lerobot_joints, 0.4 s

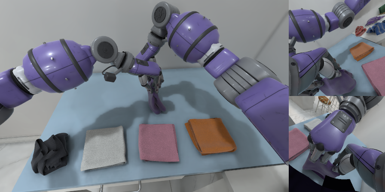R joints 104 16 -53 62 79 -98 -56, 593 -72 960, 3 -27 -96, -10 96 -27, 1, tips 16 38 125, 22 53 126, 4 53 126, -13 47 122. L joints 104 28 -76 93 101 -50 -30, 511 -80 963, 2 -26 -96, -9 96 -26, 1, tips 14 -35 125, 22 -50 126, 5 -52 126, -13 -48 122. Torso joints 396. Base. Head -6 46. Camera 178 -8 1277, 69 -7 -72, -10 -100 0
{"right_j1.pos": 103.7, "right_j2.pos": 16.3, "right_j3.pos": -53.4, "right_j4.pos": 61.7, "right_j5.pos": 78.9, "right_j6.pos": -98.0, "right_j7.pos": -55.9, "right_grip.pos": 1, "right_thumb_x.pos": 15.8, "right_thumb_y.pos": 37.5, "right_thumb_z.pos": 124.7, "right_index_x.pos": 21.9, "right_index_y.pos": 53.1, "right_index_z.pos": 126.4, "right_middle_x.pos": 4.2, "right_middle_y.pos": 53.1, "right_middle_z.pos": 125.9, "right_ring_x.pos": -12.5, "right_ring_y.pos": 46.8, "right_ring_z.pos": 122.1, "left_j1.pos": 104.4, "left_j2.pos": 27.9, "left_j3.pos": -76.0, "left_j4.pos": 92.6, "left_j5.pos": 100.8, "left_j6.pos": -49.9, "left_j7.pos": -29.7, "left_grip.pos": 1, "left_thumb_x.pos": 14.1, "left_thumb_y.pos": -35.0, "left_thumb_z.pos": 125.2, "left_index_x.pos": 22.1, "left_index_y.pos": -50.4, "left_index_z.pos": 125.7, "left_middle_x.pos": 5.4, "left_middle_y.pos": -52.4, "left_middle_z.pos": 126.1, "left_ring_x.pos": -13.1, "left_ring_y.pos": -48.2, "left_ring_z.pos": 122.0, "t1.pos": 396.1, "forward.pos": 0.0, "left.pos": 0.0, "turn_left.pos": 0.0, "pan.pos": -5.6, "tilt.pos": 45.9}

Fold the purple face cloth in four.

{"right_j1.pos": 103.3, "right_j2.pos": 13.3, "right_j3.pos": -54.3, "right_j4.pos": 60.8, "right_j5.pos": 77.5, "right_j6.pos": -96.9, "right_j7.pos": -54.1, "right_grip.pos": 0, "right_thumb_x.pos": 19.2, "right_thumb_y.pos": 71.8, "right_thumb_z.pos": 107.6, "right_index_x.pos": 19.4, "right_index_y.pos": 32.3, "right_index_z.pos": 116.3, "right_middle_x.pos": 5.1, "right_middle_y.pos": 42.4, "right_middle_z.pos": 119.6, "right_ring_x.pos": -12.5, "right_ring_y.pos": 46.6, "right_ring_z.pos": 122.0, "left_j1.pos": 102.1, "left_j2.pos": 32.0, "left_j3.pos": -74.7, "left_j4.pos": 94.9, "left_j5.pos": 102.1, "left_j6.pos": -50.2, "left_j7.pos": -32.6, "left_grip.pos": 0, "left_thumb_x.pos": 19.6, "left_thumb_y.pos": -71.1, "left_thumb_z.pos": 108.3, "left_index_x.pos": 18.9, "left_index_y.pos": -30.1, "left_index_z.pos": 115.6, "left_middle_x.pos": 5.1, "left_middle_y.pos": -41.0, "left_middle_z.pos": 119.9, "left_ring_x.pos": -12.6, "left_ring_y.pos": -47.5, "left_ring_z.pos": 122.1, "t1.pos": 396.1, "forward.pos": 0.2, "left.pos": -0.1, "turn_left.pos": 0.0, "pan.pos": -5.7, "tilt.pos": 45.9}
